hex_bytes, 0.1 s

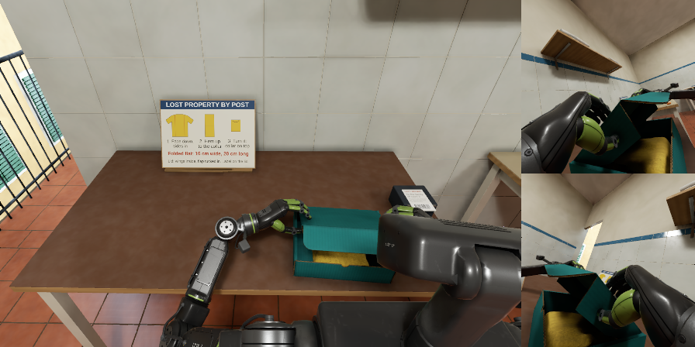R 368 624 568, -84 50 23, -37 -81 45, 34, tips 15 22 125, 21 72 125, 4 71 126, -13 72 122, -28 74 109. L 120 623 591, 87 49 4, -45 82 -36, 34, tips 15 -22 125, 21 -71 125, 4 -72 126, -12 -72 122, -28 -73 109. Base. Camera 1572, 0 60 80, 100 1 0

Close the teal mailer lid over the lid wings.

8037E08028707E87A5CD08008008008008008008008008008008008008008008007FD81C8057937E0856CD8800800800800800800800800800800800800800800800800800800
